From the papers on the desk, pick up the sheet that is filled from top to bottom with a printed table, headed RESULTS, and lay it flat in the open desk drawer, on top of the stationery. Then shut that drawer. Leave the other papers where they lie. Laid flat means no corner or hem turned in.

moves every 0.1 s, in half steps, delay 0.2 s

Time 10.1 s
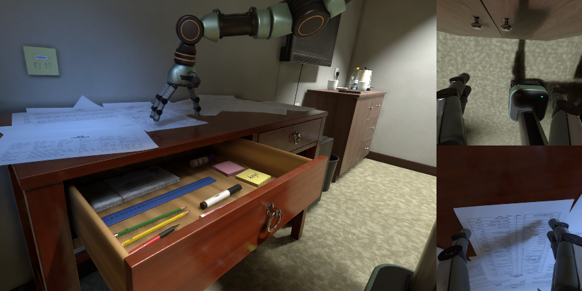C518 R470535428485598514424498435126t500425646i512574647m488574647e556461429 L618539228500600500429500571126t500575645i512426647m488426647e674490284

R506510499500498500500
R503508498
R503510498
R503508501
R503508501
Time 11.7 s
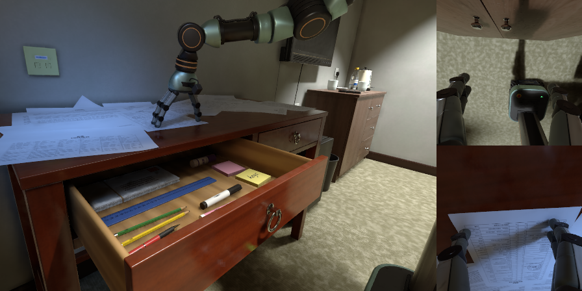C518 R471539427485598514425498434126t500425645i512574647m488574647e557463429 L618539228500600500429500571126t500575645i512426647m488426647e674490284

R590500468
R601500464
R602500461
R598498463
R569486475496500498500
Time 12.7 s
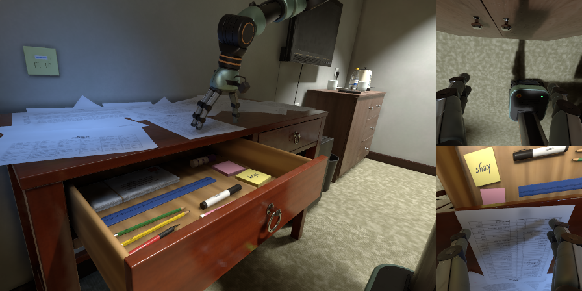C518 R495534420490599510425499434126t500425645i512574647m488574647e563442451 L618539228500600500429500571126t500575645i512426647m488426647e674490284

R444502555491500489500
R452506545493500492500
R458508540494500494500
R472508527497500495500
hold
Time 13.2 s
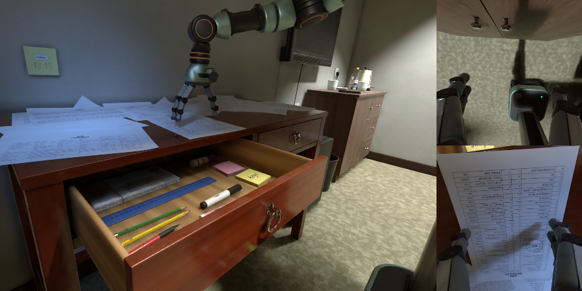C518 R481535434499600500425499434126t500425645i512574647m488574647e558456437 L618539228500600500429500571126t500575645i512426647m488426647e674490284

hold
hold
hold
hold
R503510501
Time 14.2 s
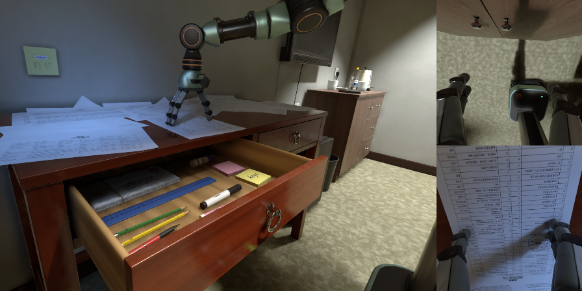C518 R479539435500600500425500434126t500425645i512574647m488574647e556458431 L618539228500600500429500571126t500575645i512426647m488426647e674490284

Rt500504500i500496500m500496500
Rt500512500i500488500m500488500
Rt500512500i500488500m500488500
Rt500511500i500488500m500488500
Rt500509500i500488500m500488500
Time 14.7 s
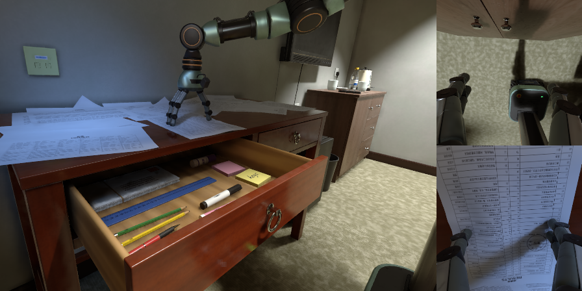C518 R479539435500600500425500434115t500433645i512565647m488565647e556458431 L618539228500600500429500571126t500575645i512426647m488426647e674490284

Rt500507500i500487500m500487500
Rt500507500i500487500m500487500
Rt500507500i500487500m500487500
Rt500508500i500487500m500487500
Rt500508500i500487500m500487500
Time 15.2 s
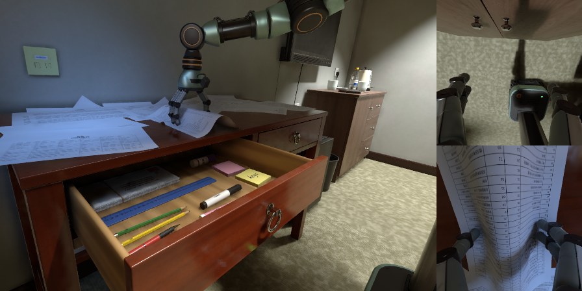C518 R479539435500600500425500434091t500443645i512551646m488551646e556458431 L618539228500600500429500571126t500575645i512426647m488426647e674490284

Rt500509500i500487500m500487500
Rt500509501i500488501m500489501
Rt500510501i500495501m500495501
R505502502t500510500i500495500m500496500
Rt500511500i500496500m500497500
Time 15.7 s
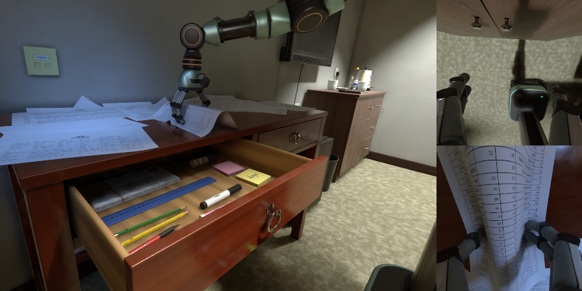C518 R479539435500600500425500434063t500454646i512535646m488534646e556458431 L618539228500600500429500571126t500575645i512426647m488426647e674490284

Rt500500499i500498500m500498500
Rt500503499i500494499m500494499
Rt500507499i500492499m500492499
Rt500509499i500491499m500491499
Rt500508499i500493499m500493499
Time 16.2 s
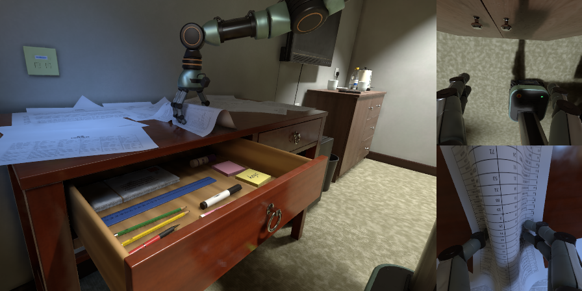C518 R479539435500600500425500434051t500462645i512531646m488530646e556458431 L618539228500600500429500571126t500575645i512426647m488426647e674490284

Rt500507499i500494499m500494499
Rt500503500i500496500m500496500
Ri500498501m500498501
Rt500500501
hold
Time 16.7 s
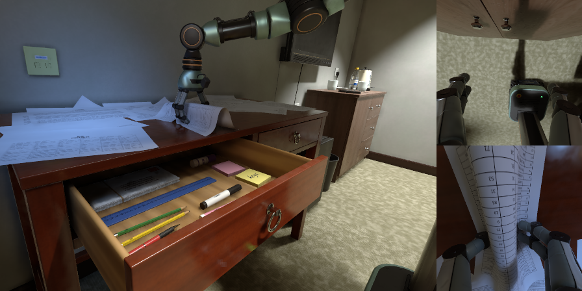C518 R479539435500600500425500434033t500471645i512521646m488520646e556458431 L618539228500600500429500571126t500575645i512426647m488426647e674490284

Rt500499501
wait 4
R503494501i500500501
R504484500
R506462499
R510442494
R516434488
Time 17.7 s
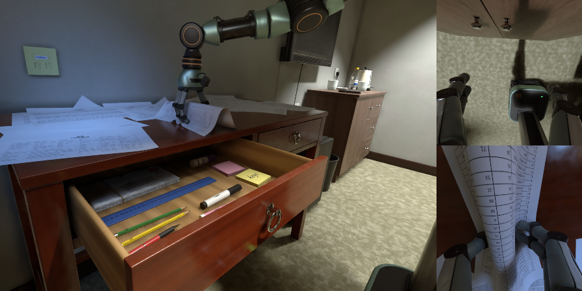C518 R479537435500600500425501434034t500470645i512522647m488520646e557457434 L618539228500600500429500571126t500575645i512426647m488426647e674490284

R522438483
R522454483
R519466485
R511482491
R505490497
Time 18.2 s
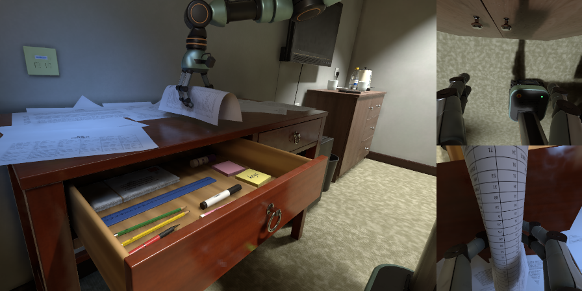C518 R483523431500600501425500434034t500470646i512522647m488520646e559446446 L618539228500600500429500571126t500575645i512426647m488426647e674490284

hold
hold
hold
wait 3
R513496486500488500500
R520496470500474500500
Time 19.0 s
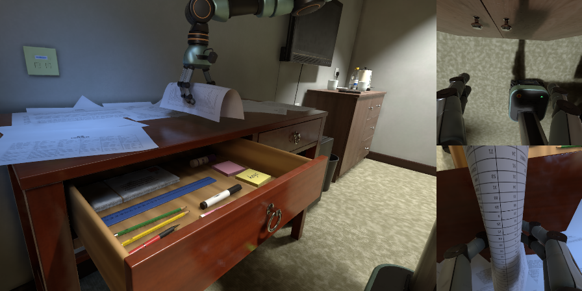C518 R483522430500600500425500434034t500470646i512522647m488520646e559445446 L618539228500600500429500571126t500575645i512426647m488426647e674490284

R529496454500460500500
R535498444498450501500
R539498439498446501500
R540496436498444501500
R536496438498446501500
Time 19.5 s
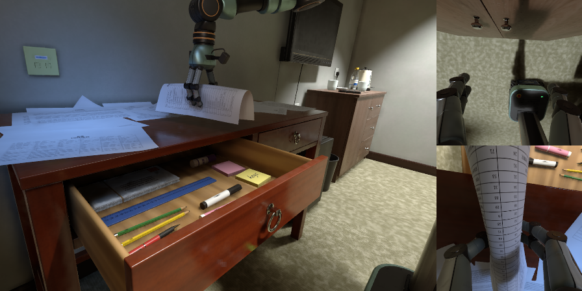C518 R491523417500600500457500410034t500470646i512522647m488520646e560440449 L618539228500600500429500571126t500575645i512426647m488426647e674490284

R538496437500444500500
R539496439499446498500
R537496435497446499500
R537498435497446499500
R538498437498446501500
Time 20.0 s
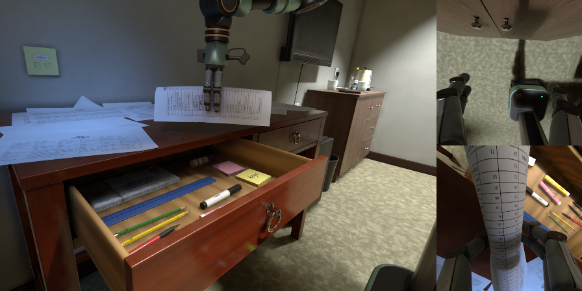C518 R498522402500600499500499400034t500470646i512522647m488520646e561444448 L618539228500600500429500571126t500575645i512426647m488426647e674490284

R537498440500446500500
R538498437500444500500
R535502439500446500500
R533512445500446500500
R525542463499446498500
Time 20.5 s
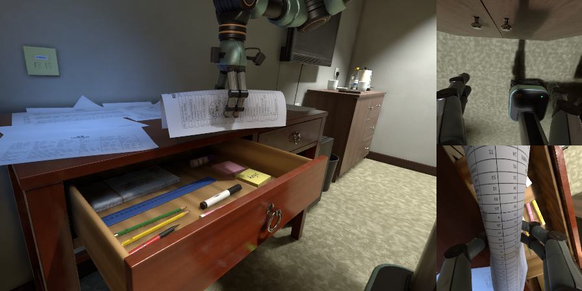C518 R507523386501600499548499412034t500470646i512522647m488520646e564459442 L618539228500600500429500571126t500575645i512426647m488426647e674490284

R518572479501448497500
R508594493502458496500
R501602502503470498500
R495594507502482499500
R493582508502490499500
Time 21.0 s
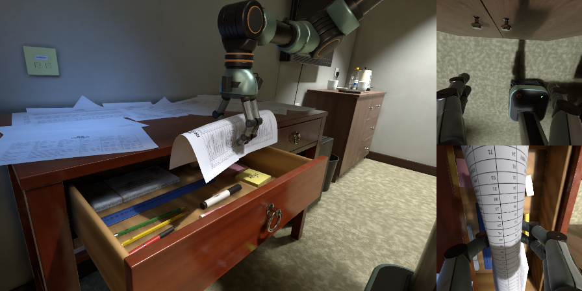C518 R510542380504600501578497437034t500470646i512522647m488520646e570477429 L618539228500600500429500571126t500575645i512426647m488426647e674490284

R495562507
R498544505502498499500
R499520503
hold
R501498502
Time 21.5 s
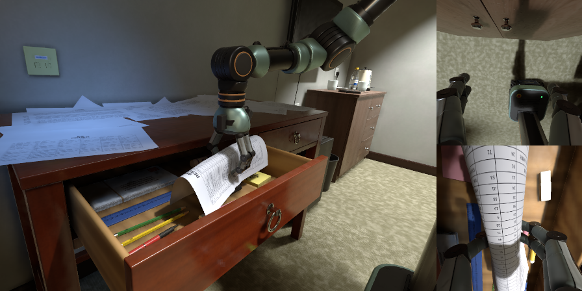C518 R509557382506600502581497441034t500470646i512521647m488520646e572482421 L618539228500600500429500571126t500575645i512426647m488426647e674490284

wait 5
Rt500497501i500503501m500503502
Rt500482504i500521504m500520505
R502498499t500466503i500540503m500543503
Rt500463499i500543499m500547498
hold
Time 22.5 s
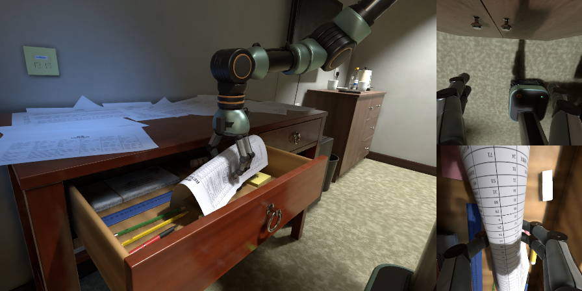C518 R508557382505600502581497441057t500459649i512534650m488532650e572482421 L618539228500600500429500571126t500575645i512426647m488426647e674490284

R503498501t500486497i500517496m500516496
Rt500492497
hold
Rt500499499
hold
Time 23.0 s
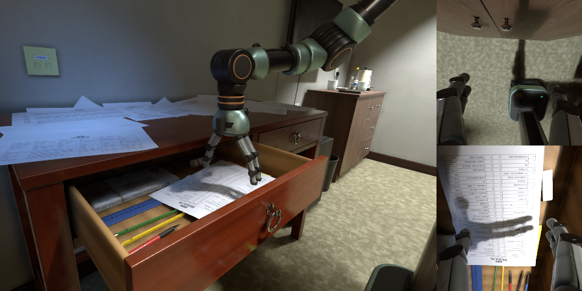C518 R509557382505600502581497441126t500425646i512573647m488573647e572482421 L618539228500600500429500571126t500575645i512426647m488426647e674490284

R503500501
hold
R502500499
hold
R502500499
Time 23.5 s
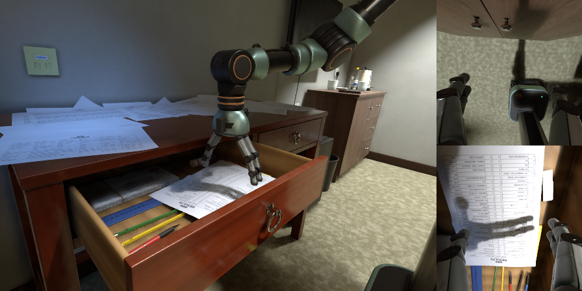C518 R509558382505600502581497441126t500425645i512573647m488573647e572482421 L618539228500600500429500571126t500575645i512426647m488426647e674490284

hold
R503500501
hold
R503500501
hold
R502488499
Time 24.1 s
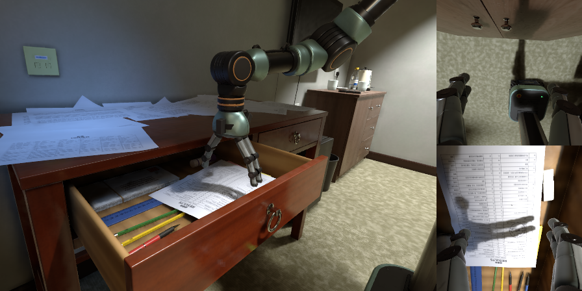C518 R509558382505600502581497441126t500425645i512573647m488573647e573482420 L618539228500600500429500571126t500575645i512426647m488426647e674490284

R505466497497502502500
R510440494494506501500
R516418491493508499500
R523410484492510498500
R540418473490510494500
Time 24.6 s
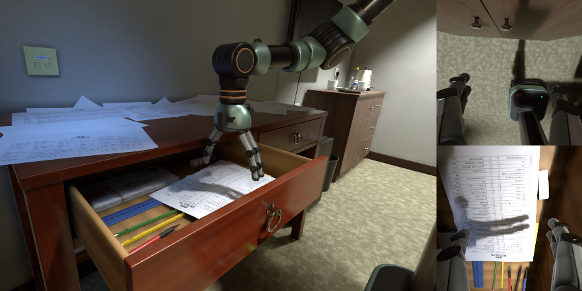C518 R510551381505600499579496439126t500425645i512573647m488573647e572479427 L618539228500600500429500571126t500575645i512426647m488426647e674490284

R559442462488508491500
R574464452486506487500
R582482447488504486500
R588490444487504485500
R588490444487504485500
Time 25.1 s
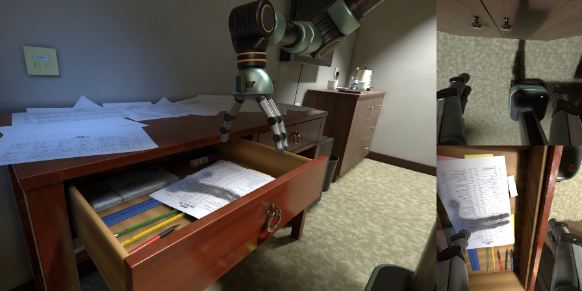C518 R525535370512599488574483435126t500425645i512573647m488573647e572474435 L618539228500600500429500571126t500575645i512426647m488426647e674490284

R586488445487504485500
R585490447488502486500
R588490444488502486500
R588492444488504486500
R584498446489504485500
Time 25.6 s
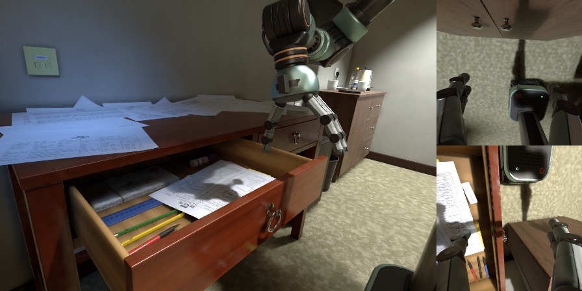C518 R545533356522595478570469435126t500425645i512573647m488573647e581482432 L618539228500600500429500571126t500575645i512426647m488426647e674490284

R568520457490504487500
R537554477493502492500
R515576494
R502566503
R500542504
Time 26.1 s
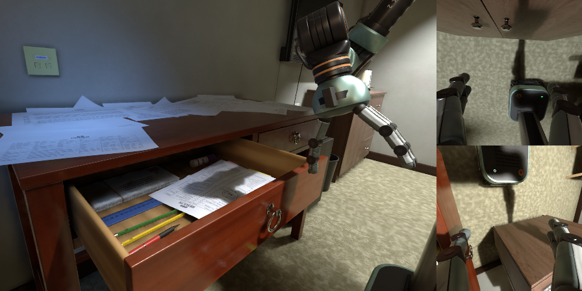C518 R560540345530590470564457436126t500425645i512573647m488573647e593491424 L618539228500600500429500571126t500575645i512426647m488426647e674490284

R501520502
hold
hold
hold
hold
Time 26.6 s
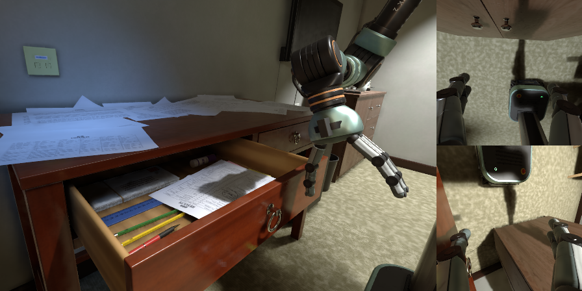C518 R560548346530590470564457436126t500425645i512573647m488573647e595493423 L618539228500600500429500571126t500575645i512426647m488426647e674490284

R501498502
R498498501
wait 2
R501498502
hold
R501498502
R493500511501500502500
R479504523503500505500
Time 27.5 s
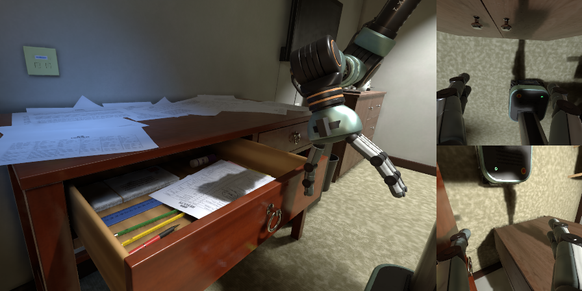C518 R560548346530590470564457436126t500425645i512573647m488573647e595492423 L618539228500600500429500571126t500575645i512426647m488426647e674490284

R462506538507500508500
R451508548509500508500
R439512559511500512500
R435512564511500512500t500492497
R435512564511500512500t500491497
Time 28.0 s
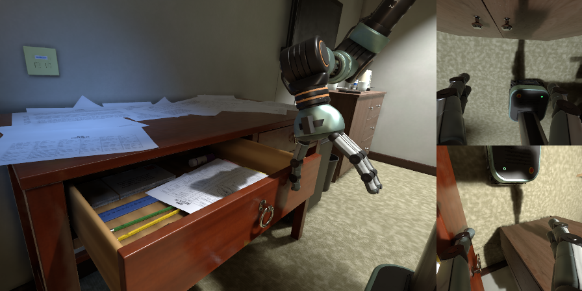C518 R551549355524594475566465434126t500431648i512573647m488573647e589488428 L618539228500600500429500570126t500575645i512426647m488426647e674490284

R435512564511500512500t500490496
R439512562511498512500t500490496
R437512563511498512500t500490495
R437512563510500510500t500490495
R437512563510500510500t500490495
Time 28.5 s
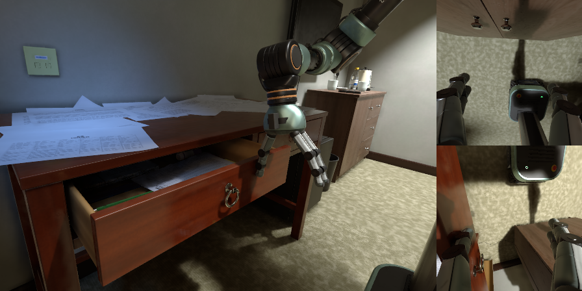C518 R534553371514598485570480431126t500428647i512573647m488573647e583482434 L618539228500600500429500571126t500575645i512426647m488426647e673490284

R437514563511500512500t500490495
R439512562511500512500t500490495
R445512557510500510500
R455508546509500508500
R465506536507500508500t500489495
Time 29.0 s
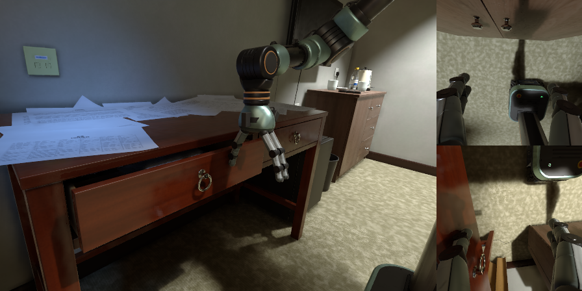C518 R520556385505600494571492430126t500426646i512573647m488573647e578477436 L618539228500600500429500571126t500575645i512426647m488426647e674490284

R475504528t500490495
R485502518504500502500
Rt500490495
Rt500490495
hold
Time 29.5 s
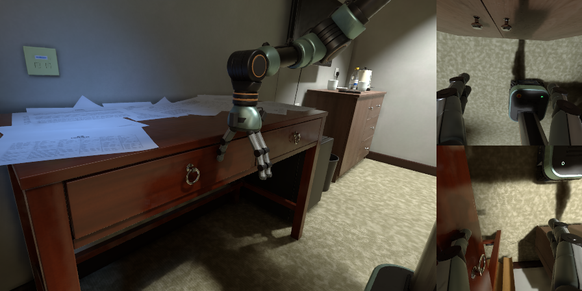C518 R516557389503600497571496430126t500425645i512573647m488573647e576477436 L618539228500600500429500571126t500575645i512426647m488426647e674490284

hold
R497498506
R494498510
R491498512
R489498513
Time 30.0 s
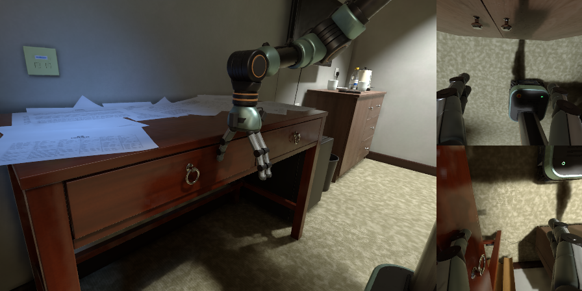C518 R516557389503600497571496430126t500425645i512573647m488573647e576477436 L618539228500600500429500571126t500575645i512426647m488426647e674490284

R489498513
R489500513
R487500514t500488495
R487500517
R487502517
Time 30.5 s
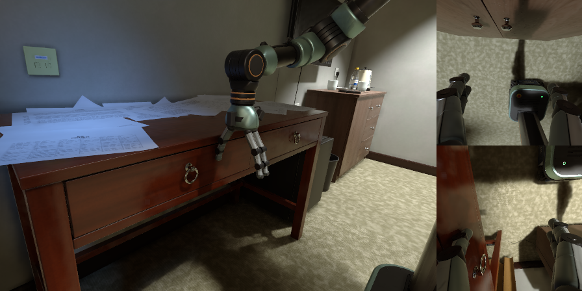C518 R515556390502600497571496430126t500429647i512573647m488573647e576476436 L618539228500600500429500571126t500575645i512426647m488426647e674490284

R499500503500500500500t500483492
R503502501t500480491
Rt500481490
Rt500483491
hold
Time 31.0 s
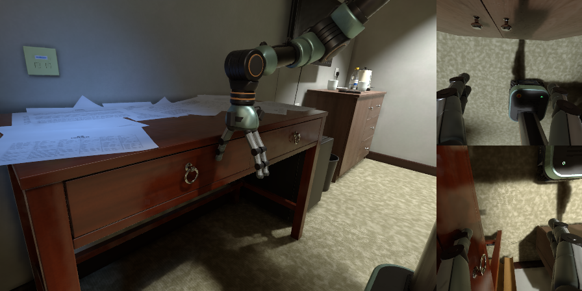C518 R515556390503600497571496430126t500426646i512573647m488573647e576476436 L618539228500600500429500571126t500575645i512426647m488426647e673490284

Rt500483491
hold
R503496501500500500500
R513488490499500498500t500483491
R528464477496500498500
R537438468495500496500t500490494
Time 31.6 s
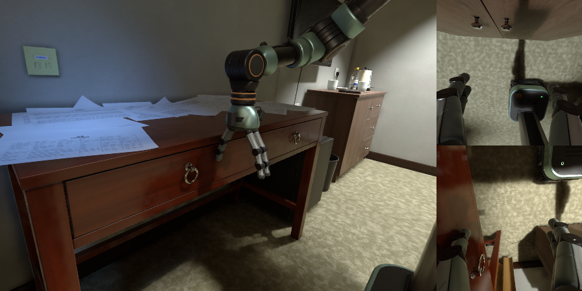C518 R517555388504600495571494430126t500417642i512573647m488573647e576476437 L618539228500600500429500571126t500575645i512426647m488426647e674490284

R535420469494500494500t500500499
R526412476495500496500t500511506
R516420488495500496500t500513507
R510440494t500510506
R507466496t500506503
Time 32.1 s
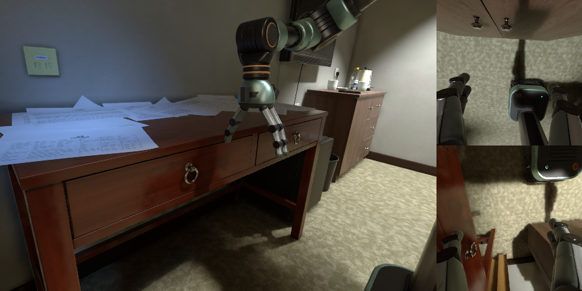C518 R523538382507599492571489430126t500419643i512573647m488574647e571464445 L618539228500600500429500570126t500575645i512426647m488426647e674490284

hold
hold
hold
hold
hold
